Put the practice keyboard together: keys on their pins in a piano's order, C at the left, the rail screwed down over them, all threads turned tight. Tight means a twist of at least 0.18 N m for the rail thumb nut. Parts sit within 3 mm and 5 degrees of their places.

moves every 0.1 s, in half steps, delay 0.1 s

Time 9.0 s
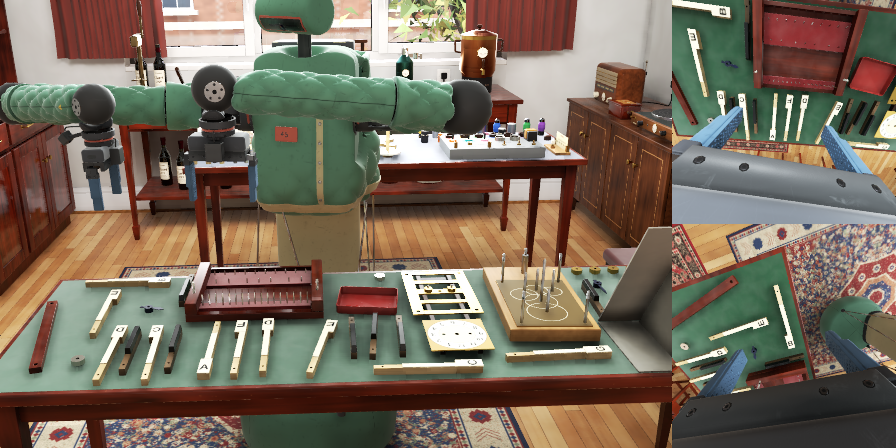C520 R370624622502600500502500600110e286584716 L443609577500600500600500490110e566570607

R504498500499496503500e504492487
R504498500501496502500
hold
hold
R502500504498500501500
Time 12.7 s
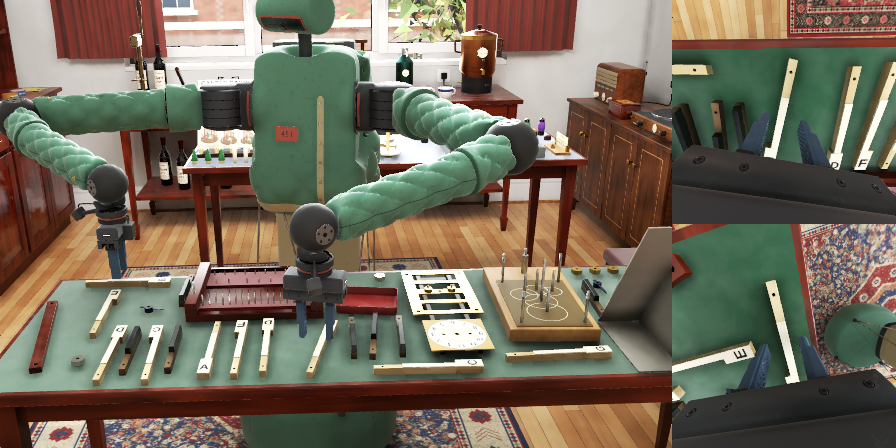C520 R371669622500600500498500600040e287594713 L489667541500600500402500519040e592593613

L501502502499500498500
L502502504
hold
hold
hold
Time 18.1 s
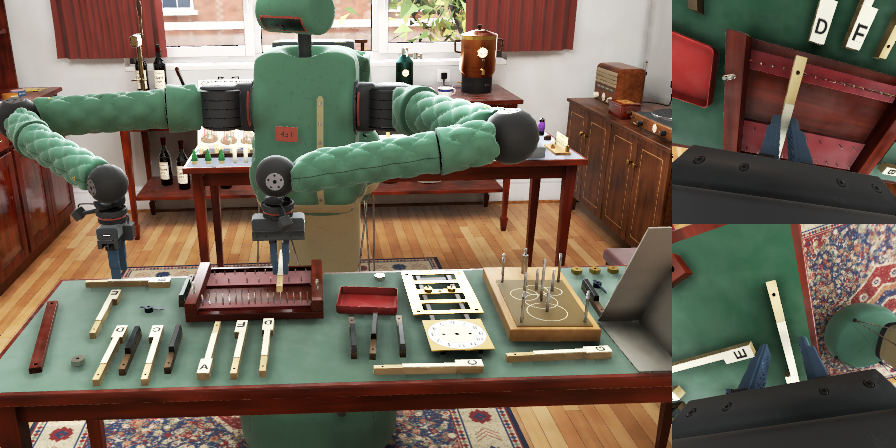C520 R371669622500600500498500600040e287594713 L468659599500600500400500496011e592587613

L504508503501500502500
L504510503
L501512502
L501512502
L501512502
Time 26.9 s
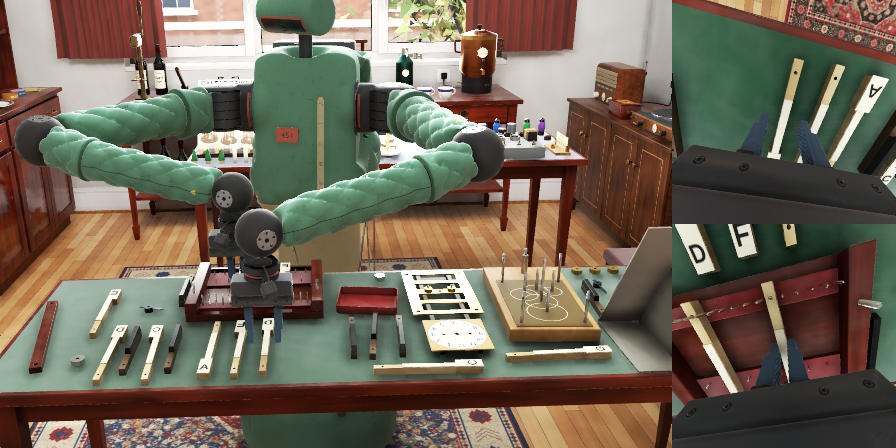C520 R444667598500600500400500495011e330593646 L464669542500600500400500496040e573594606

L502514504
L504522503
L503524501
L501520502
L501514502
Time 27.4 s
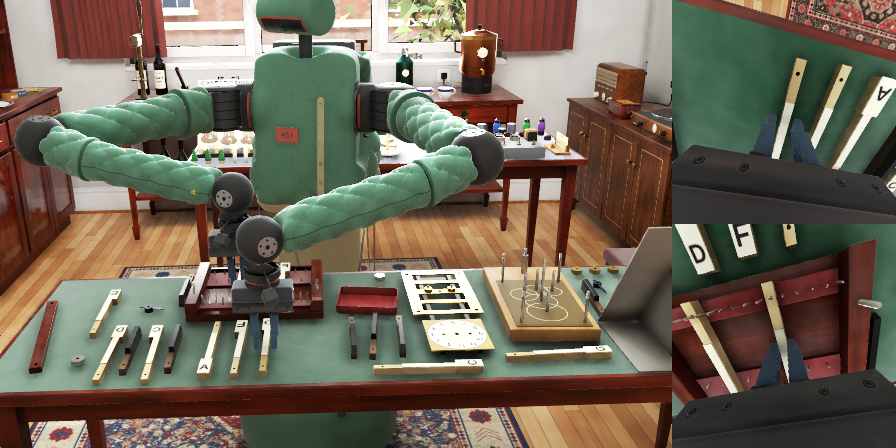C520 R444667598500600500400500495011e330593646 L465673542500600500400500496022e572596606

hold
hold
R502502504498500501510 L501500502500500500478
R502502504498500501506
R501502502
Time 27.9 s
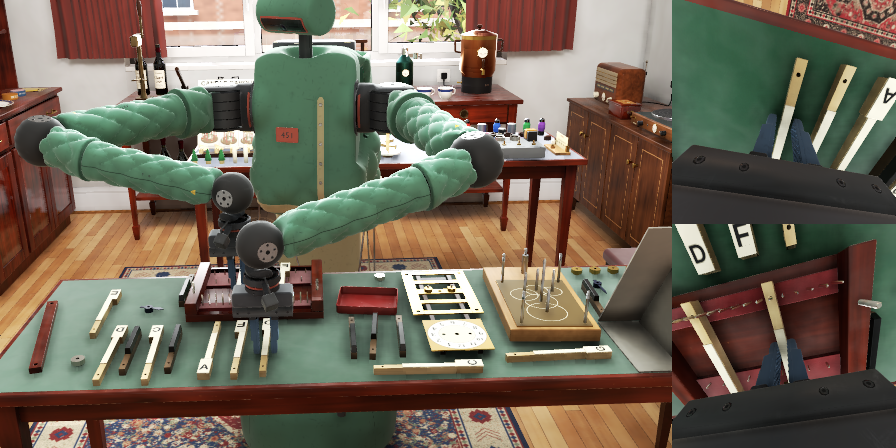C520 R444667598500600500400500495014e330593646 L465675542500600500400500496022e572597606

hold
hold
hold
R501486502e504490495 L502482504e489508497
R501470502e503482496 L502462504e493486495
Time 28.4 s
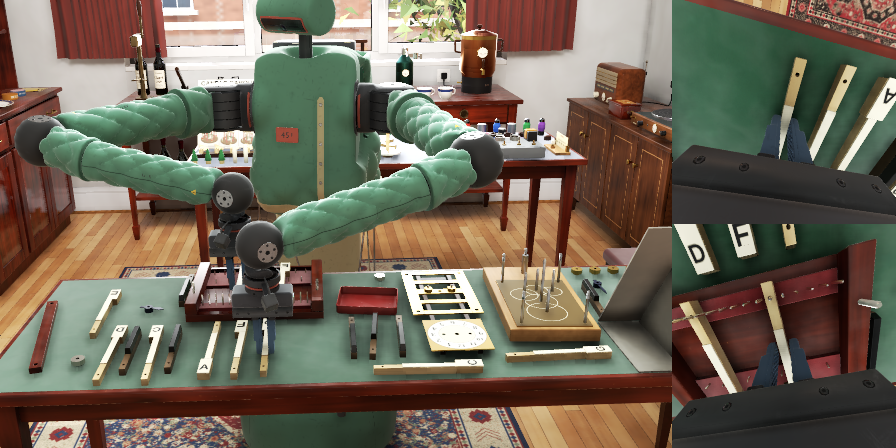C520 R444668598500600499400500495017e330593646 L465674542500600501400500496011e572597606

R493446499e499470503 L502444504
R478434493502498499500 L503436505
R453442479500494500500 L505442518
R433468472500490500500 L506450533
R434488473500490500500 L512466557
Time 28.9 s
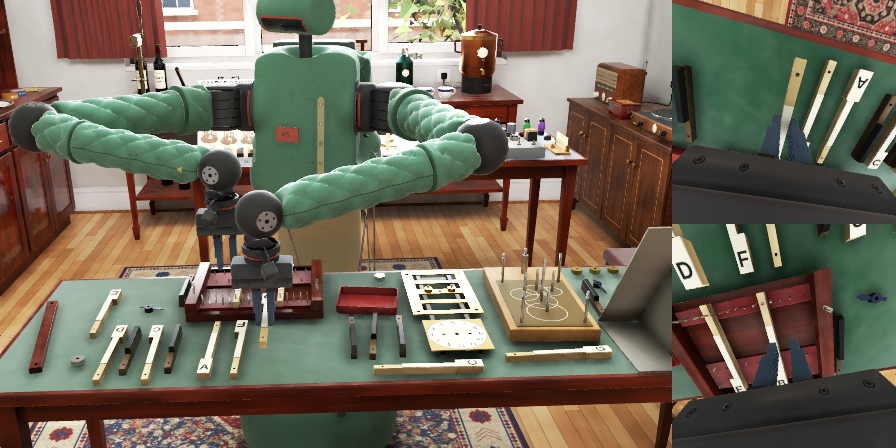C520 R437654595500600499400500492017e326586650 L465660545500600500400500496011e574590607

R445496477501492502500 L514474578
R465498485 L520486603500498500500
R481500494500498500500 L524494619e548492518
R493500499 L526500628e549492520
L525502629
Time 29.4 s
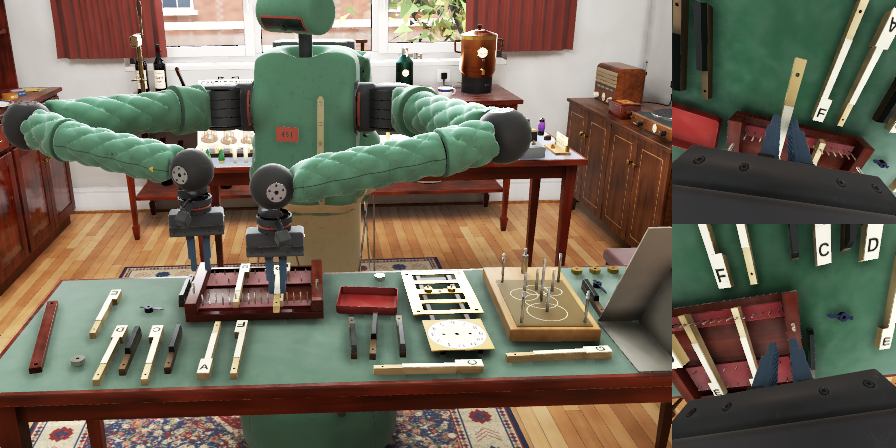C520 R426653591500600500401500487017e319586656 L470655570500600499400500495011e587586611

L520506616
R502502499 L518508599
L515512580
L511516560
L507520539e505508502
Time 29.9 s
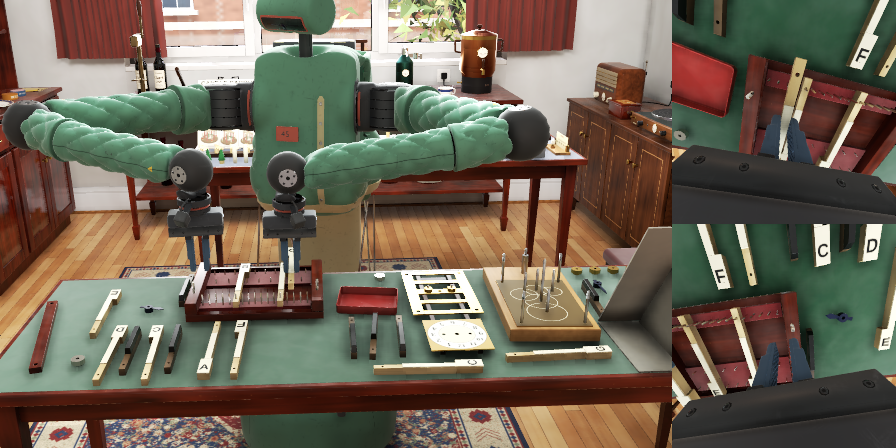C520 R426653590500600500401500487017e319586657 L474656596500600500400500495011e598586616

L503520519e499508498
L502516508e496506497
L502510504
hold
hold
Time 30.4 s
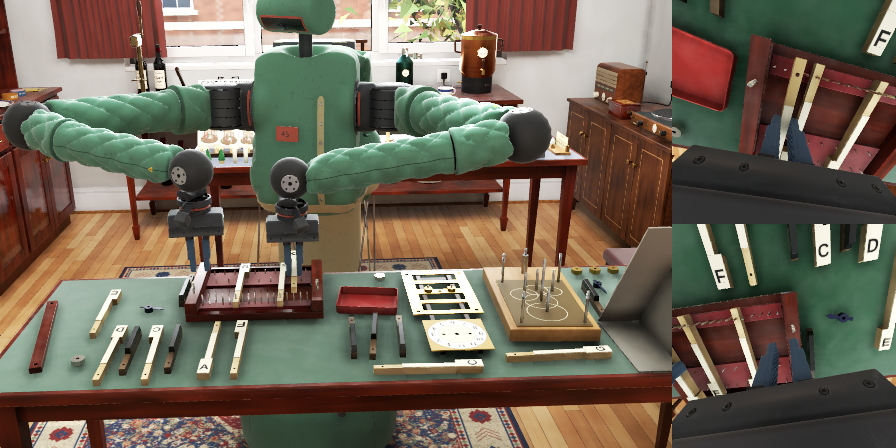C520 R426653590500600500401500487017e319586656 L475660600500600500400500495011e599587616

hold
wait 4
L501502502
L503504501
L503508501
L501510502
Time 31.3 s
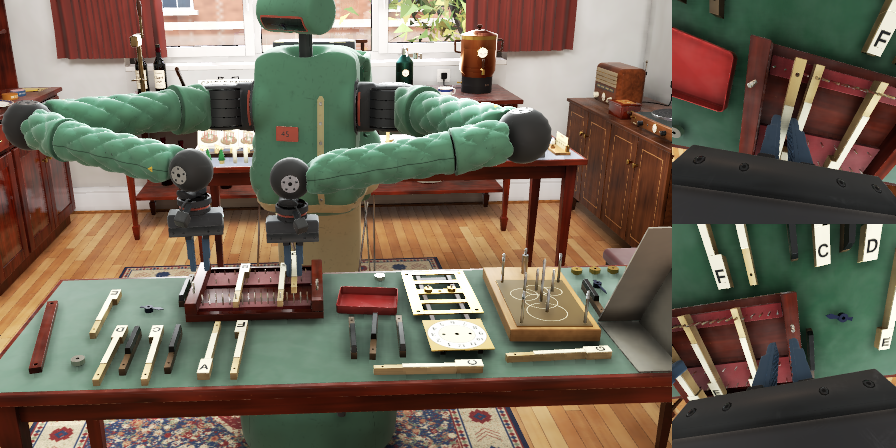C520 R426653590500600500401500487017e319586657 L475660600500600500400500495011e599587616

L501512502
L501514502
L501514502
L501512502
L503512501
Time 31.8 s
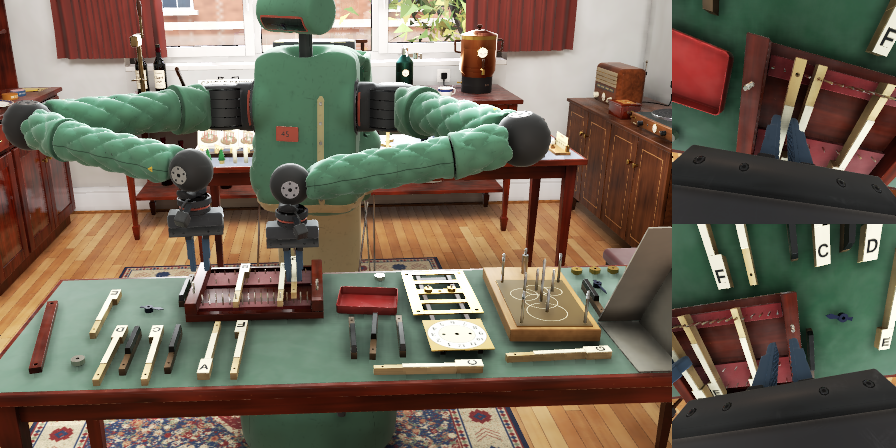C520 R426653590500600500401500487017e319586657 L475664599500600500400500495011e598589616

L503512501
L501512502
L501512502
L501512502
L501510502498500501500
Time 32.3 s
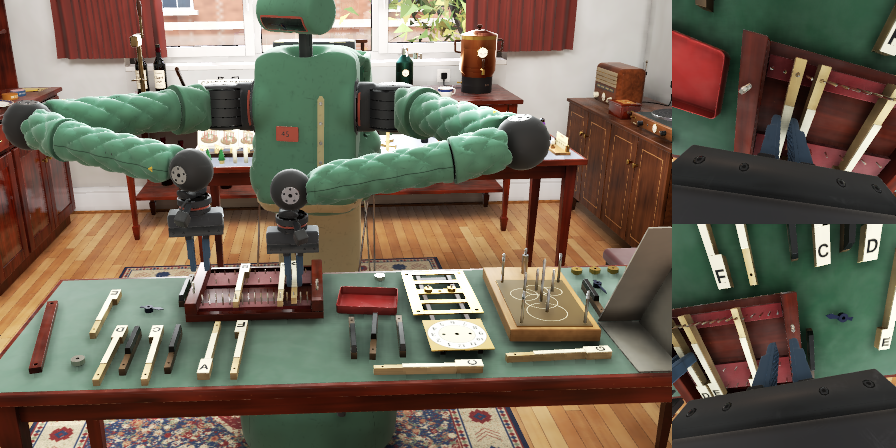C520 R426653590500600500401500487017e319586656 L475667599500600500400500495011e598590616

hold
hold
L501502502500500500510
L501502502500500500506
hold
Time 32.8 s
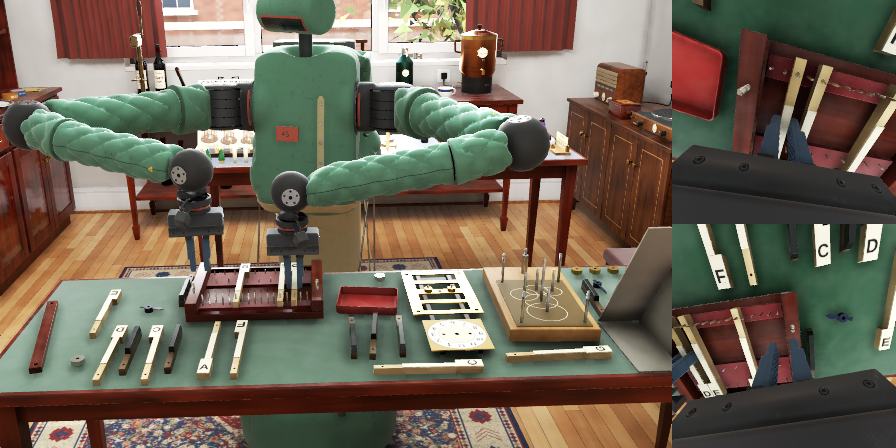C520 R426653590500600500401500487017e319586656 L475668599500600500400500496021e598591616

hold
L504500503
R499500494 L504488503
R496502484500500500505 L501470502
R492504463e515500485 L502460499
R488506443e524500476 L505458497500500500523e501478502
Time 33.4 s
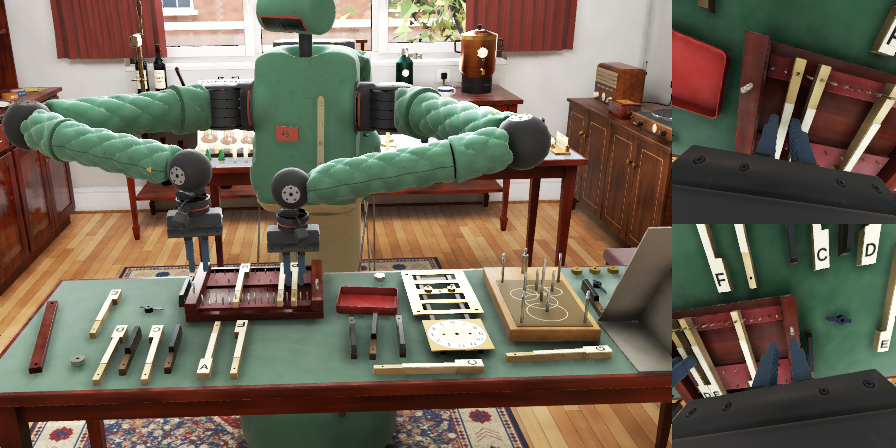C520 R425653589500600500401500487017e319586656 L475665600500600500400500496017e599590616

R481506417e533508467 L514464488500504500500
R477506395e539510462 L525470471500510500500
R473514383e546510458 L541484454500524500500
R471512375e555512451 L558488438500540500500
R475514382e559518449 L574494421500550500500
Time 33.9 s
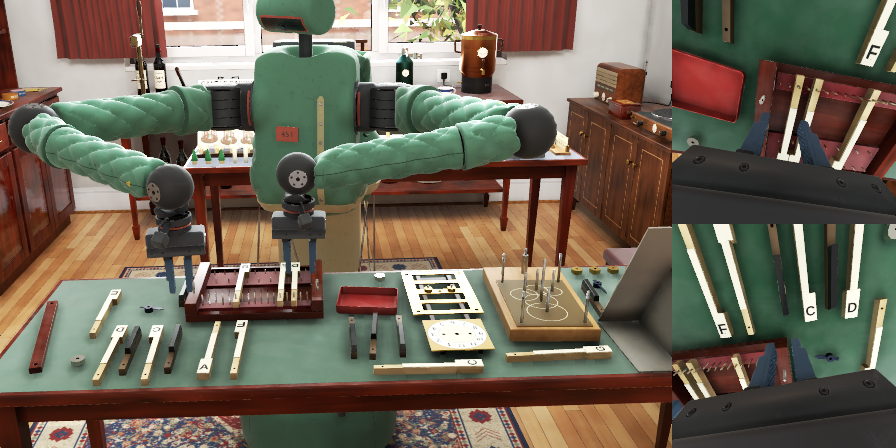C520 R419655565501600501401501487022e326587649 L480656593500600500400500505040e603585619

R478522397e556520455 L583498409500556500500
R480536418e551528460 L590504401500560500500
R484542439e547526464 L589504399497562499500
R491542462e537528472 L588502397497562499500
R494542480e525526483 L590504396497562499500
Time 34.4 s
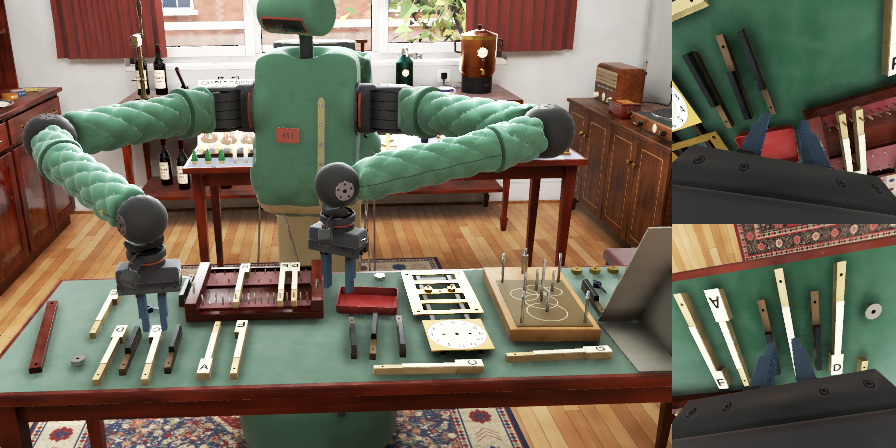C520 R413662539500600501401500487022e337591640 L502655568500600500416500554040e614586625

R497532495e521522484 L590504396500562500500
R498516501 L588504397500560500500
L582506403497562499500
R499502503 L574516416497562499500
L559526431497558499500
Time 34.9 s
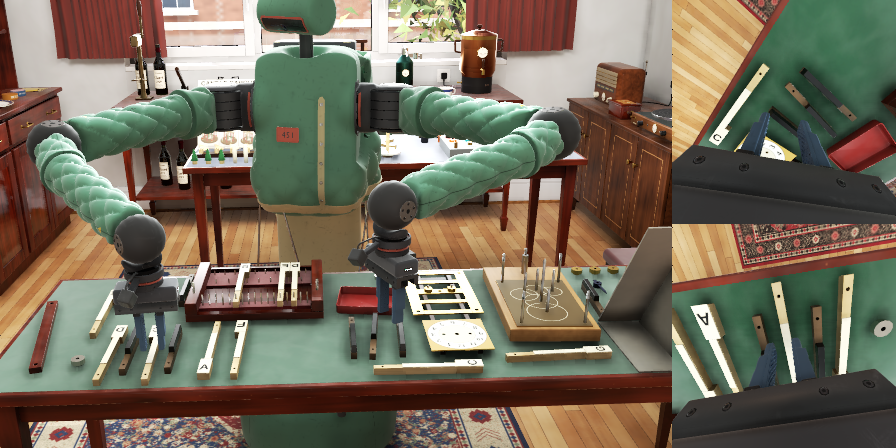C520 R412669536500600500401500487022e339595639 L526657539500600500458500591040e617589627

L546536445499550498500
L527540466499536498500e471518479
L515542481497522499500
L505532493
L500520500500502500500
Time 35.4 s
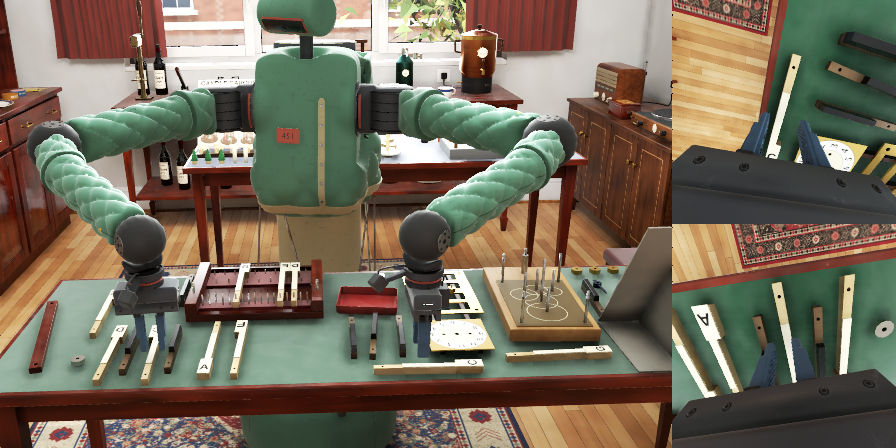C520 R413669536500600500401500487022e339595639 L537666526500600500496500600040e615593626

hold
L499502503
hold
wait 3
L496500502
R496500502 L495498503
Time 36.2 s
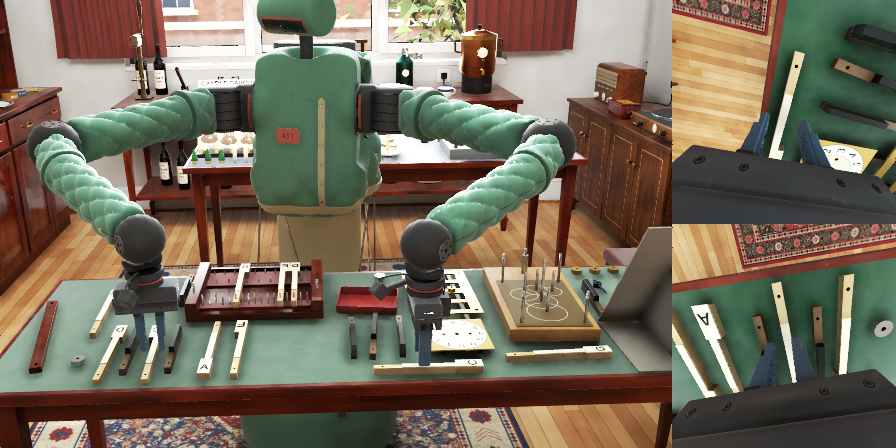C520 R413669536500600500401500487022e339595639 L537669526500600500497500600040e615594626

hold
hold
hold
R495506503500502500500
R493512504500504500500
R491518505500504500500
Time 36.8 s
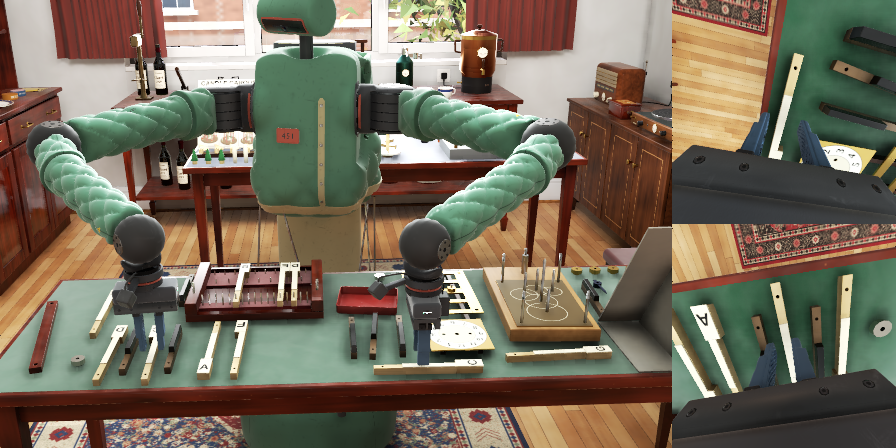C520 R412669536500600500401500488022e339595639 L537669526500600500497500600040e615594625

R493522504500504500500
R496520502
R499512503
R499506503
hold
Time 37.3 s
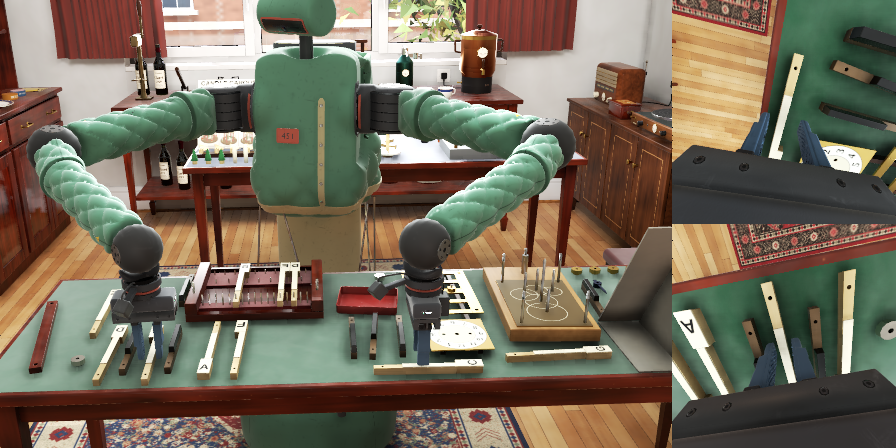C520 R411674536500600500400500490022e338598639 L537669526500600500497500600040e615594625

hold
R498498501498500501478
hold
R499500503
hold
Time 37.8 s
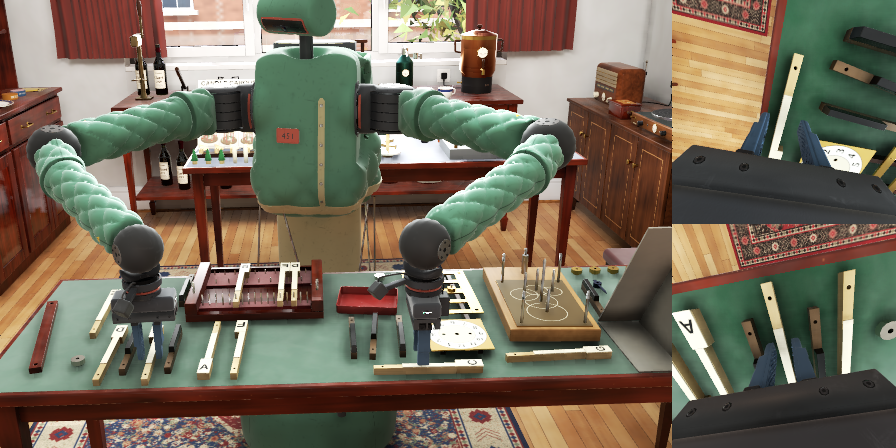C520 R411674536500600500400500490017e338597639 L537669526500600500497500600040e615594625

hold
hold
R499484503
R499464503e511484492
R499438503e511470492
R502422508
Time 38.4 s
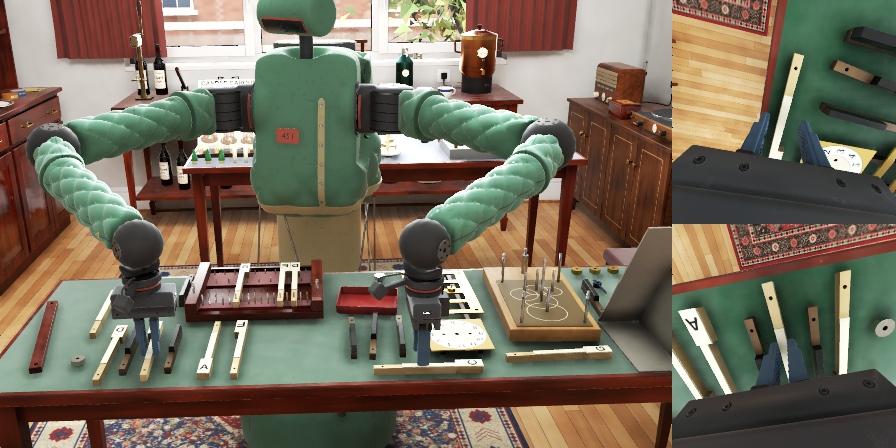C520 R411670536500600500400500490011e338595639 L537669526500600500497500600040e615594625

R509426522
R517442541502502499500
R525462561
R535476581e486486512
R547488602500502500500e484492513
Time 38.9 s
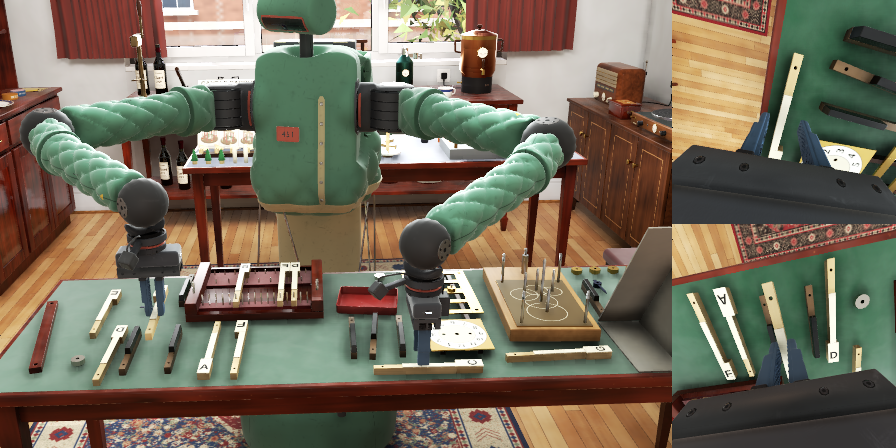C520 R415653544500600500400500491011e334588642 L537669526500600500497500600040e615593625

R553492614e484498513
R558496623502502499500e486498512
R559500625e488496511
R557506622502502499500e494502505
R549510607502504499500e498506501
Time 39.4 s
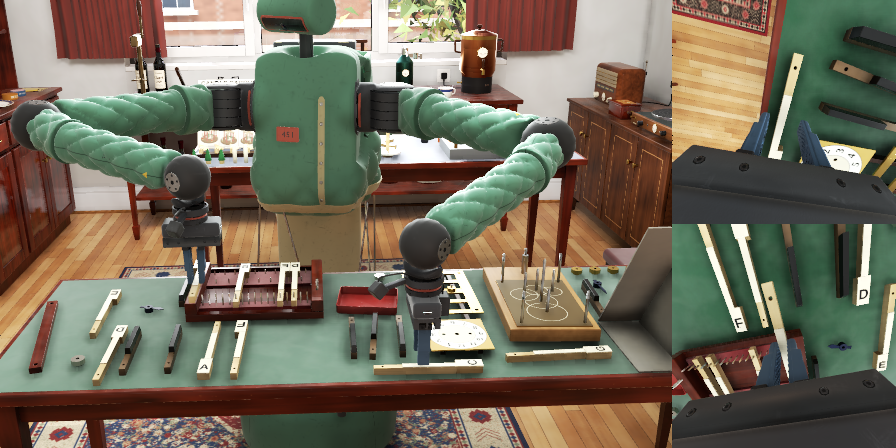C520 R429651574500600499400500493011e327584648 L537669526500600500497500600040e615594625

R542512589
R535518576
R524522555
R514526536
R507526517
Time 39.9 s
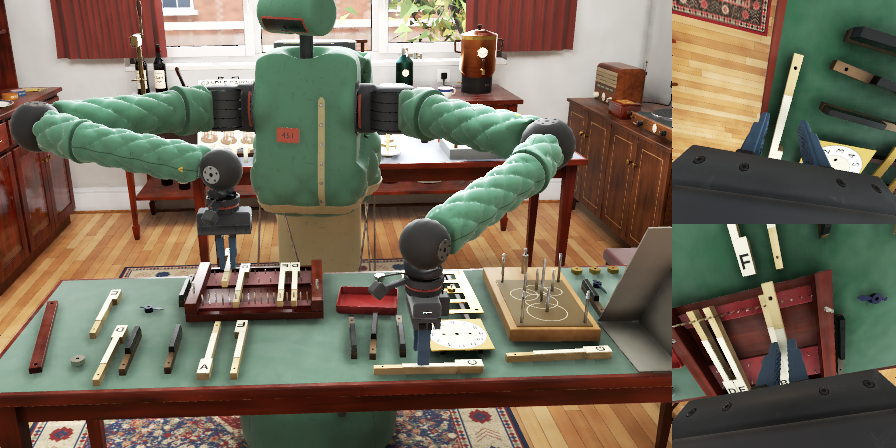C520 R440655596500600500400500495011e326586649 L537669526500600500497500600040e614594625

R501522506
R499514503
hold
hold
hold
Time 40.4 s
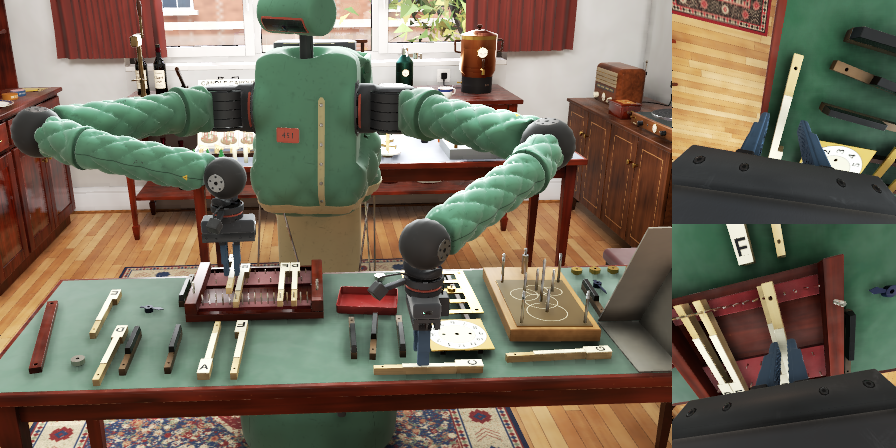C520 R441659598500600500400500495011e327589649 L537669526500600500497500600040e614594625

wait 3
R498502501500502500500
R498504501
R498508501
R499510503
R499512503
R499512503e506500495
